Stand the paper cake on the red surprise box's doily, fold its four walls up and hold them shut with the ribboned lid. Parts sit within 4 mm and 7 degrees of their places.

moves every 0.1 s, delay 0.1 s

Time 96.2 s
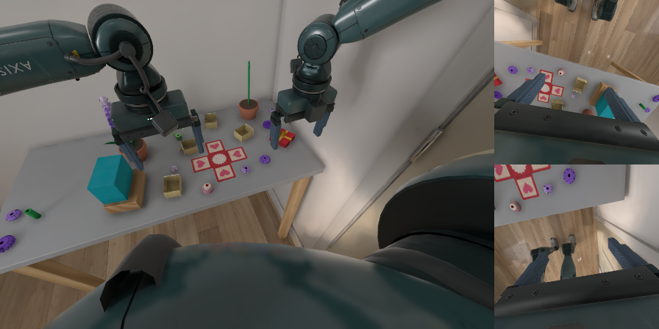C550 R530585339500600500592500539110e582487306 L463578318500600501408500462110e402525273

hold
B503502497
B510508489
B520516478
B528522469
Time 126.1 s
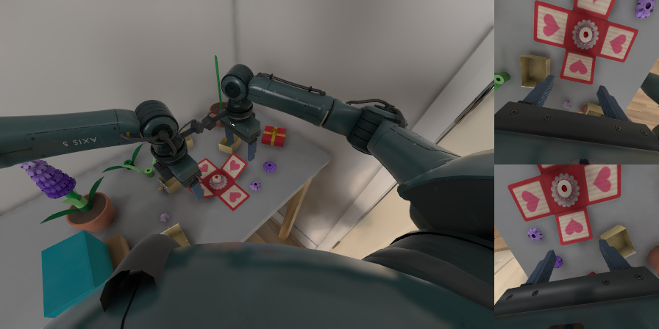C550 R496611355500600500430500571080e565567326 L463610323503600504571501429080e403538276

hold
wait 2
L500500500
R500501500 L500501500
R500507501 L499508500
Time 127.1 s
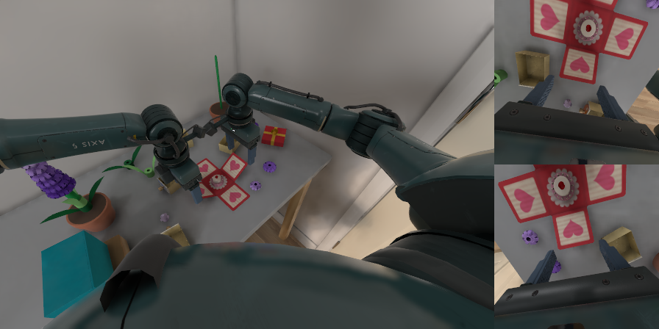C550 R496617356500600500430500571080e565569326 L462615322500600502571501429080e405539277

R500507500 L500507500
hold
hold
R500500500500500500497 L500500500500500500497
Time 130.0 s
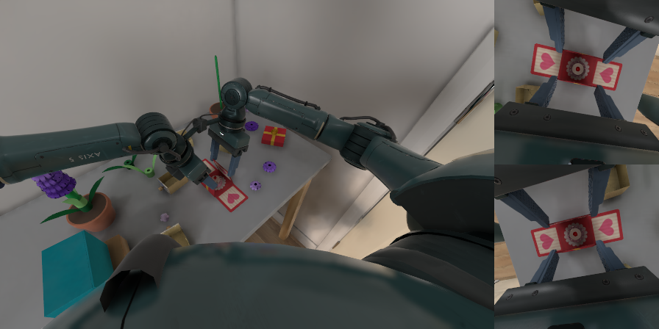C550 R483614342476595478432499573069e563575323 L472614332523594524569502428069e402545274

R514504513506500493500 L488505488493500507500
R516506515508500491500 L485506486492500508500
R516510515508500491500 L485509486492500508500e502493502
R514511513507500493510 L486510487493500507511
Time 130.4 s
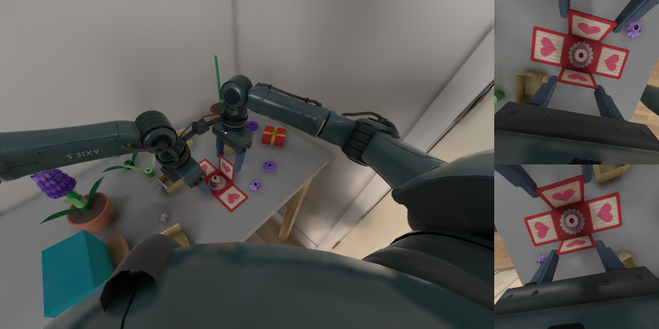C550 R488615347485598487432500573070e563573324 L467615327514598515569501428069e402543275

R509509508 L492507492496500505500
R504504503501499498500 L497503498
hold
R501498500501501500500 L499498500
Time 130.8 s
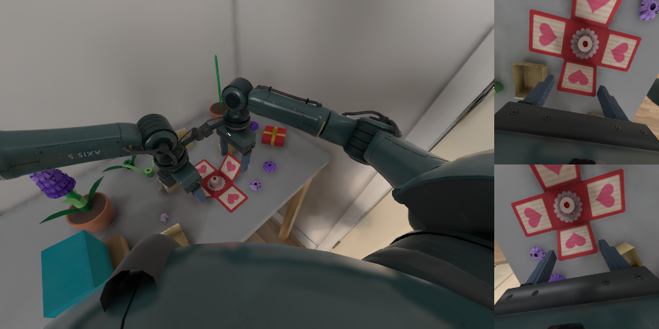C550 R491617350491599491432500573080e564572324 L464617325509599510569501428080e402542275

R505488499501506500500 L495488501499495500500
R511478497500512499500 L488478503499487500500
R520478491501525498500 L479478509498475501500
R527484484501536498500e530497493 L471483518497464502500
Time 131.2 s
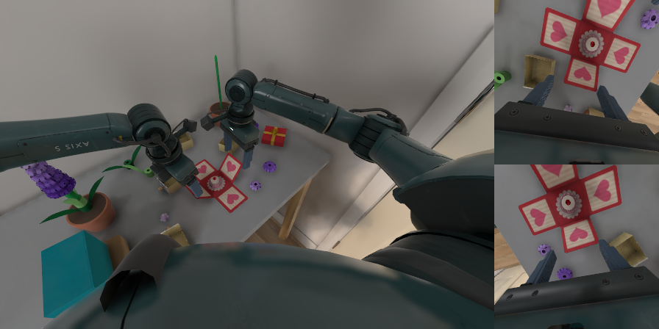C550 R495611349491599494443500582080e567571324 L461611326507599510578501438080e401539274

R527491474501542497500 L472491528496458501500
R520498465500544497500 L480498535496456500500
R509504460499545497500e511509491 L490504540497456501500
R499508458499545497500e500504498 L501508541497456500500
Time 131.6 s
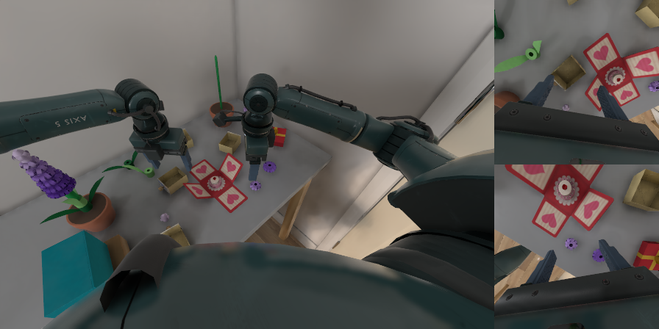C550 R505608336493600501504500600080e579572320 L450608339501600507600499499080e403538276

R489512460498543497500e488502504 L513513538497457499500
R481516466498541497500e479505505 L520516533497460499500
R481520477498532498500e479507503 L521520522498469499500
R485521486498522499500e484509500 L517522513500479500500
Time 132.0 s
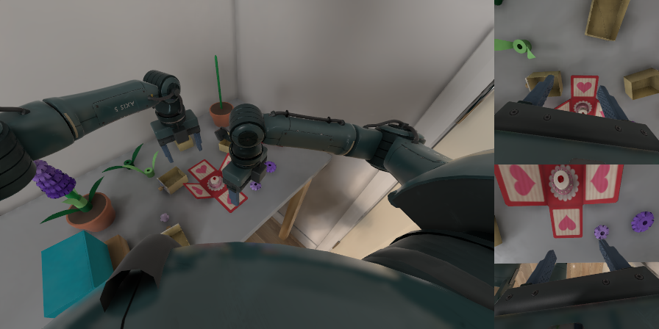C550 R499614320499600501562500579080e575574321 L456614354500600501582499558080e423544285

R492513493499511500500e492507499 L509515506501489500500
R497505498499504500500
hold
L501500500
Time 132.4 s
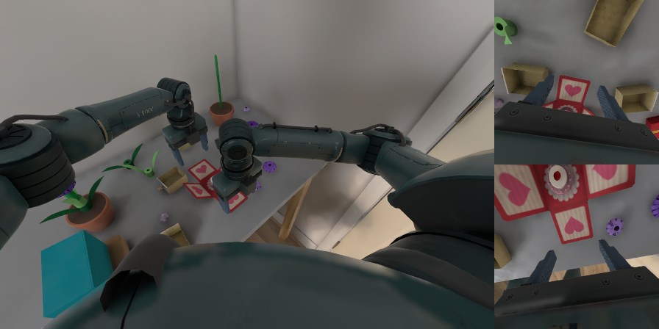C550 R496619317500600500573500568080e570576321 L459618357500600502572499569080e433548287

hold
hold
R501507501500499500500 L500508500500500501500
R502515502500499499500 L499516499500499501500
R501517502 L500519499
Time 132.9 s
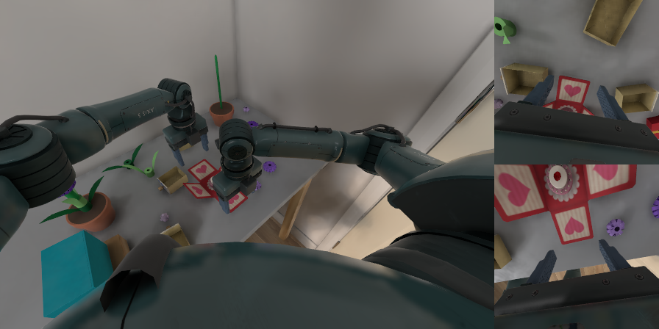C550 R496620318500600500573501569080e570577320 L459619357500600502572499569080e433549287

R500515500500499500497 L500516500500500500497
R500513499 L500513500
R500509500 L499509500
R500505500 L500505500
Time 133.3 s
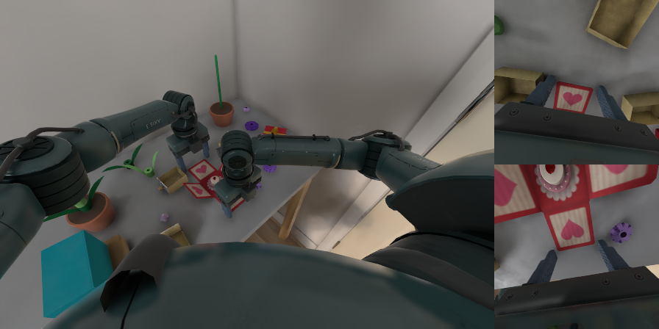C550 R497627318501600499572500569077e571579319 L459627357499600502572499570077e436553287

L500503500
hold
R500502500500500499497 L500503500500500500497
hold
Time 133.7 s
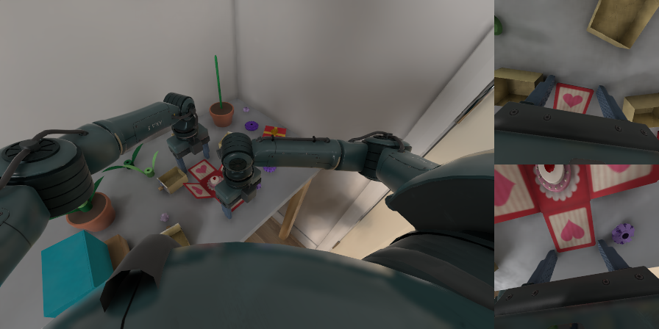C550 R496628318500600500572500569076e571579319 L459627357499600502572499570077e436553287

R501502501500501499497 L500503500500500500497
hold
R501502501500500499497 L500503500500500500497
hold
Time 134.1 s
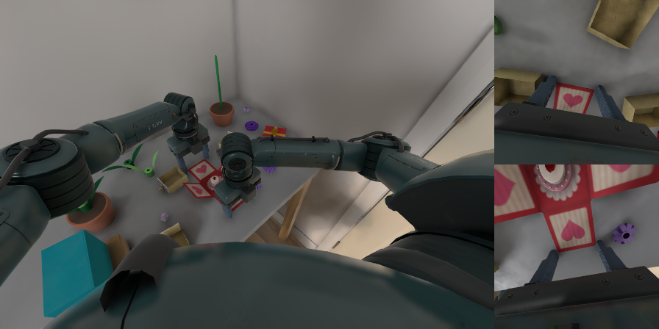C550 R496628318500600499572500569071e571579319 L459627357499600502572500570073e437553287

R501502501500500500497 L500503500500500500497
hold
L500503500500500500497
hold
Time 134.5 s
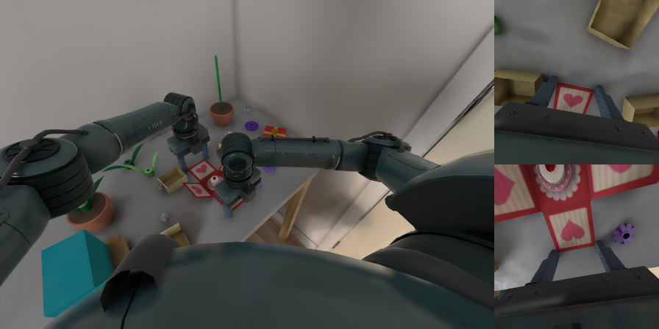C550 R496628318500600500572500570069e571579319 L459627357499600502572500570069e437553287

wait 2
R501499501497501497500 L500500500502500502500
R501497502495501495500 L501497500504500504500
R500494502495500495500 L500494500505500505500
R499493502495500495500 L501493499505500505500
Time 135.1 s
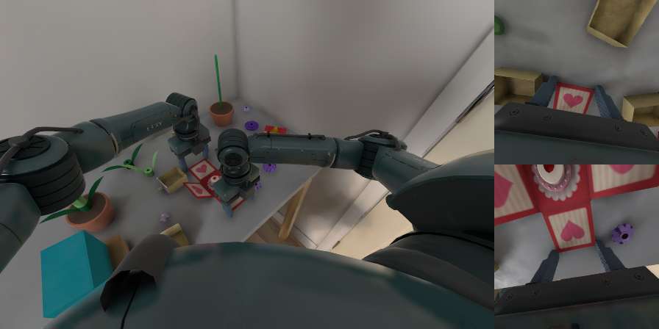C550 R497627318505600495572500569069e569579319 L459626357495600506572500570069e434552287

R499494502496501496500 L501493498504500504500
R498494502 L502494498502500502500
R498493502e497493504 L502494498
R498492502e498490506 L503493497
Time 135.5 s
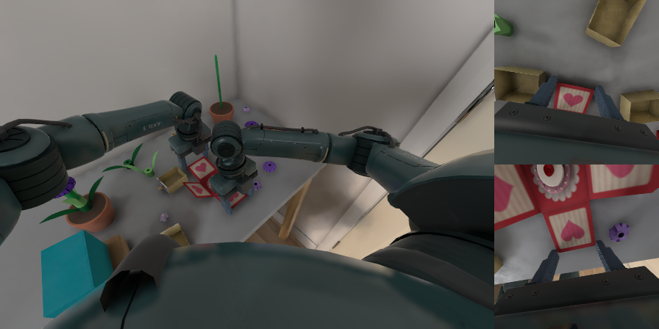C550 R496624318510599489572500569069e566578321 L459623356489599511571500570069e431548287

R497491503501500501500e500490506 L504492496498500498500
R496490505503500502500e501490505 L505491496497501497500
R495490506505500505500e503491504 L506490495495501496500
R494490507506500506500e505494502 L507489493494500494500
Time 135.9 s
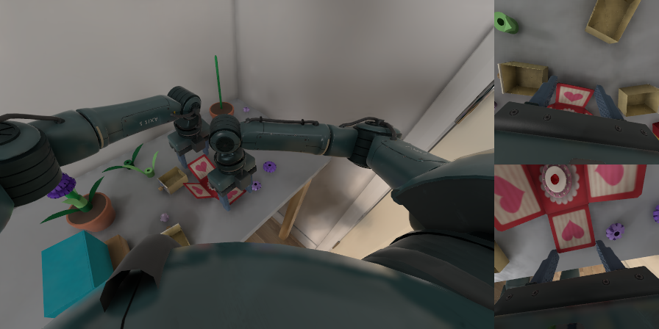C550 R495620319508599492572500569069e565574323 L460620355492599509572500570069e430547287

R492489509508500508500 L509490491492500492500
R490489510509500509500 L510491490491500491500
R489492511509500509500 L511493489490500490500
R488494513509500509500 L513495487490500490500
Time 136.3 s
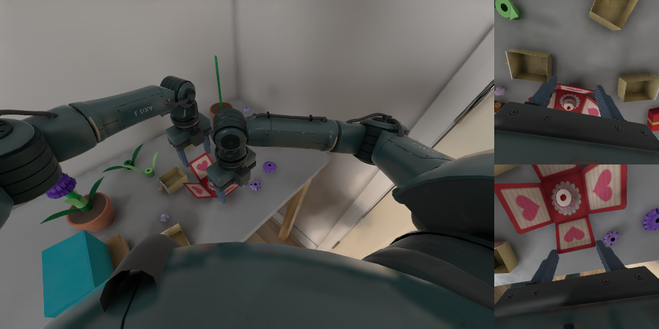C550 R492616323497600503572500569069e567572324 L463615352503600498572500570069e429546287

R487496514509500510500 L514497486491500491500
R486499514509500509500 L514500485491501492500
R487502514508500507500 L514503486492501492500
R488504513506500506500 L512506487493500493500
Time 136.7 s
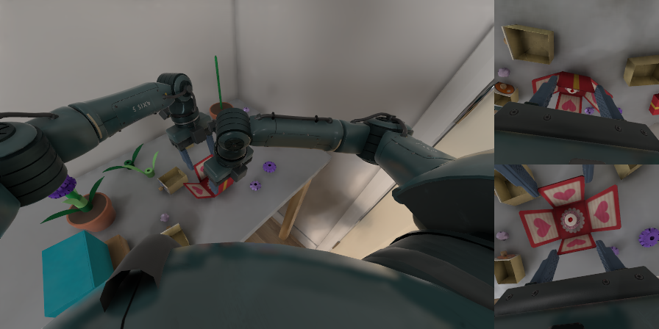C550 R486613329484597517572500569070e569571324 L469613346515598485572500570069e430547287

R490506510504500505500 L510507489494500495500
R493506507503500504500 L506507493496500497500
R500505500499500500500 L500505500500500501500
R507504493495500496500 L493504507504500504500
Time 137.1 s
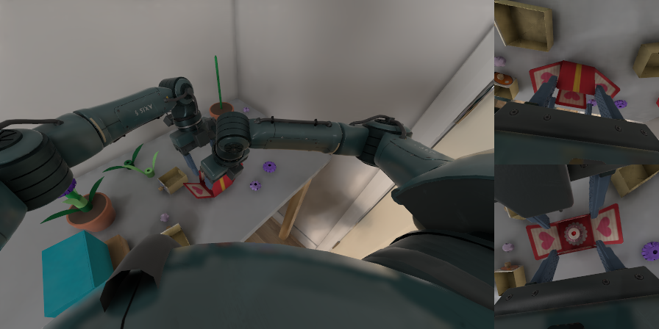C550 R483614333478595523572500569069e569572323 L473614342522595478572499569069e431549287

R512505488493500493500 L487505513507500507500
R514506485492501492500 L485507515508500508500
R515509485492501492500 L485509514508500508500
R513510487493501493511 L487511513507500507511
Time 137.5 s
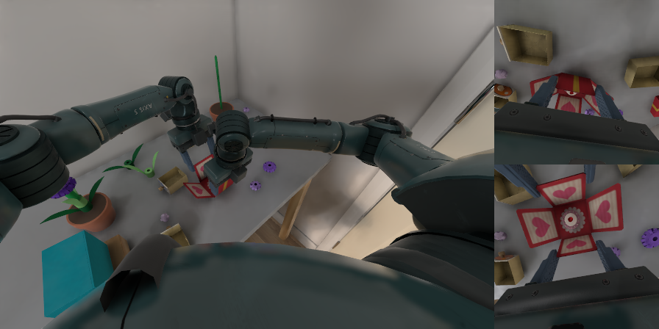C550 R488615327487598513572500569069e569572323 L468615348513598488572499570069e430548287

R508507493496501496500 L492508507
R503502497498500499500
R501500499
hold
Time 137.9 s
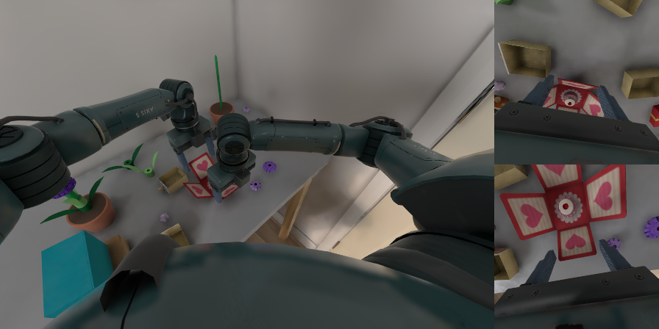C550 R491617324492599508572501569080e569573323 L465617350508599492572499570080e431548287

hold
hold
R503486505500503499500 L494487500502502502500
R507472513499506499500 L487475499504505504500
R513470527499511499500 L476473492508509507500
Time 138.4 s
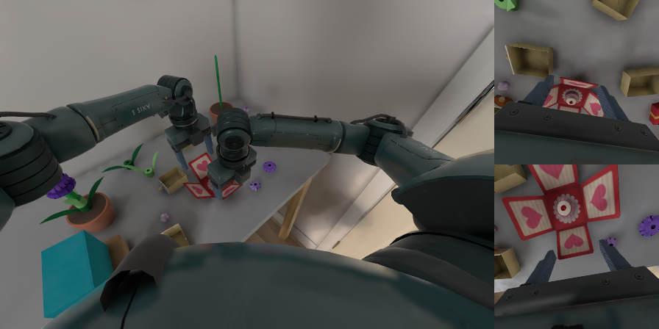C550 R491613326493599508574500567080e569572323 L463613350506600495573500568080e429546286

R520475538499516499500 L467477485512513510500
R522482541499519499500 L469483477514514510500
R522489541498519499500e511487502 L477489469514514509500
R522493542498518498513 L483492463514515508500
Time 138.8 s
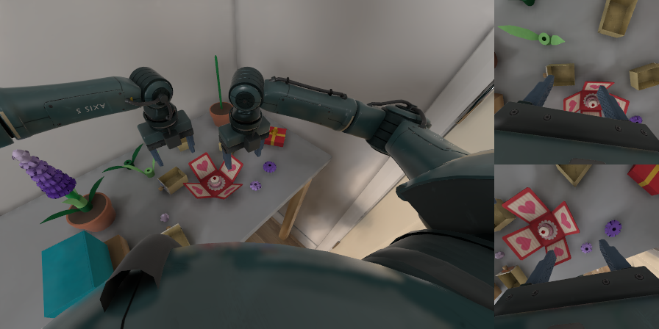C550 R500603342496600507588501547080e574566325 L451604342492599514585500553080e410535280

R523496543499519498500 L494495457515516508500
R525499545499521499500 L505498452516517508500e476483478
R527503549498522500500 L520501451518517506500
R527506550498522500500 L534503454519518505500
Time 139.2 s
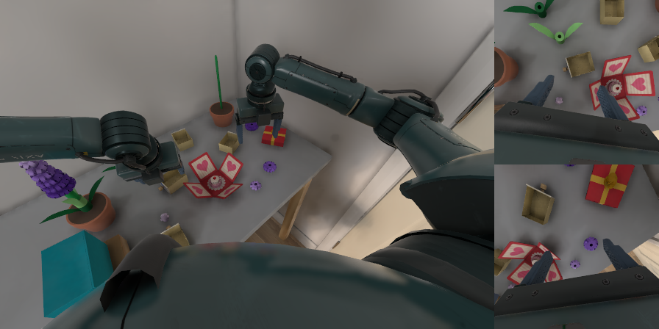C550 R510602362499600504598500518093e576561326 L449602323487590541595500531080e395527268

R526511549499522499500 L546508463519518505500
R525516548499521499500 L554512475519517503500
R520521539499517500500 L550517486516514501500e536530529
R514525527500512500500e493501500 L536521494511510500500e531527520
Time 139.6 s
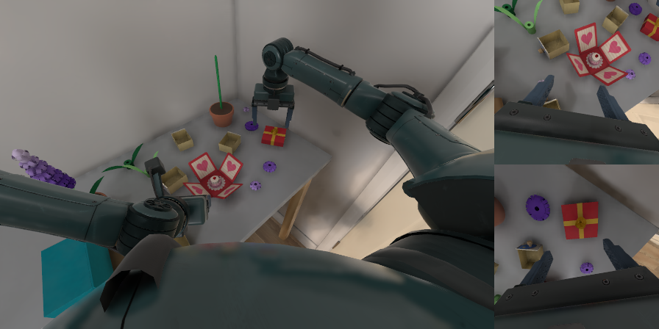C550 R522607383500600500599500485093e573560327 L470607308496574567600501505080e401533274

R507520514500506500500e492503501 L520517499506506500500e519519510
R502509506 L508508500
hold
hold
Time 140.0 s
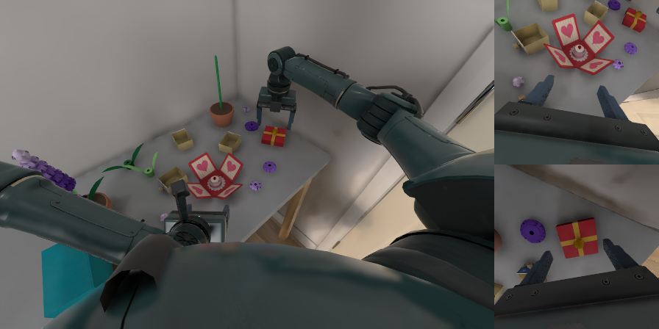C550 R524614388500600499597500477093e569561328 L477612308501569573600501498080e411542280

R501502500501500499497
R502508500500502500500
R504514500500503500497
R503518500
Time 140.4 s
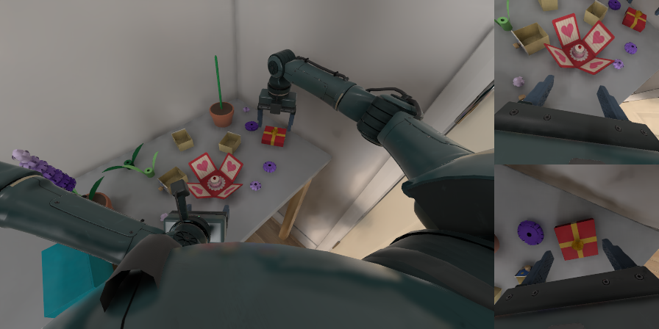C550 R525616388500600500597500475088e569562327 L477612308501569572600501498080e410542280

R501519500500500500497
R500517500
R500513500500500500497
R499509499
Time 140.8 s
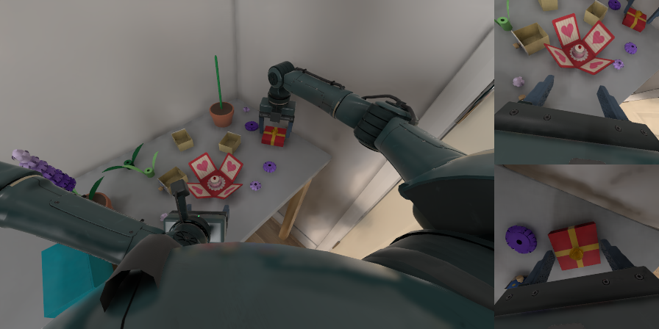C550 R526624388500600500597500475082e568565327 L477612308501569572600501498080e410542280

R499504500
R500501500
hold
R500500500500500500497
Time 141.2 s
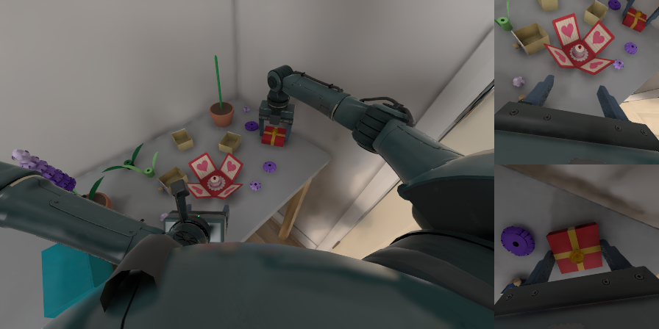C550 R525626388500600500597500475082e568566326 L477612308501569572600501498080e410542280

hold
R500500500500500500497
hold
R500500500500500500497
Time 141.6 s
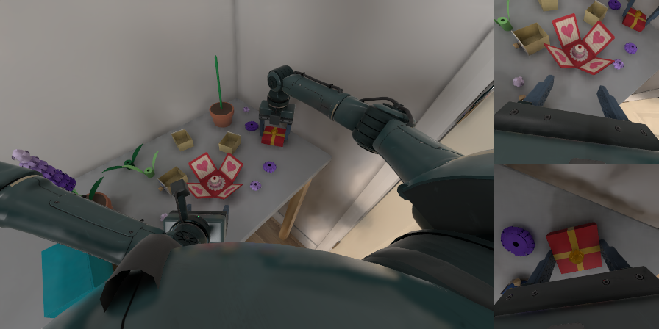C550 R525626388500600500597500474078e568566326 L477612308501569572600501498080e410542280

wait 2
R498485499500501500500 L500500500500500500497
R494470496499503499497
R483460489497506498500 L500500500500500500497
R471459482494510497500 L500500501500500500497
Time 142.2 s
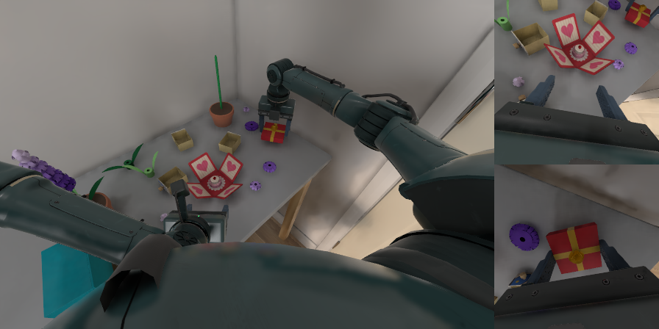C550 R524619387501600499596499473078e568564327 L477612308501569572600501498077e410542280

R460465475491513496500e471486509
R454474470489516496500e465490506
R450484467489518497500e460495505 L500500501
R447492466488518497500e460494501
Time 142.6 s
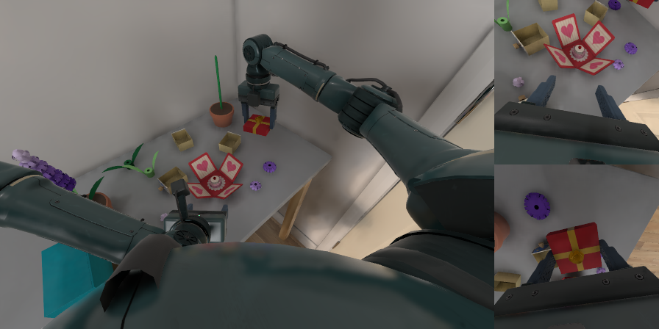C550 R508604377505599486589490456078e557559330 L477612308501569572600501498074e410542280

R448500467488518498500e460496499 L500499501
R451506469489517499500e462502496
R461514475491513499500
R474518483494508500500
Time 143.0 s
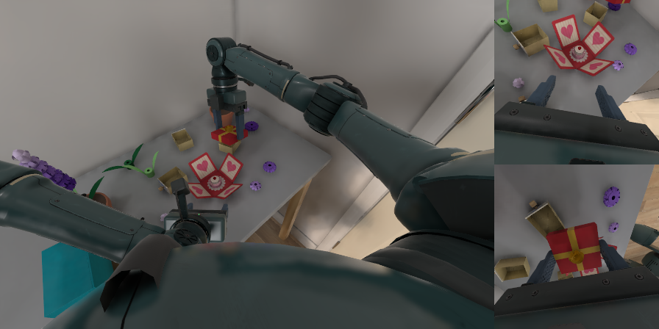C550 R485603362502594467574476437078e539557330 L477612308501569572600501498074e410541280

R487512492497504501500
R497504498
hold
hold
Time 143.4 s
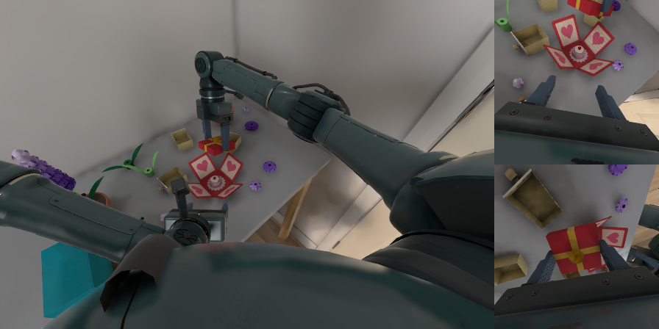C550 R478608357499592462568472433078e533560328 L477612308501569572600501498074e410541280

R499505497499499500500 L500511506
R499511495497499499500 L500520512
R499513496 L500518512
R500511497 L500512510
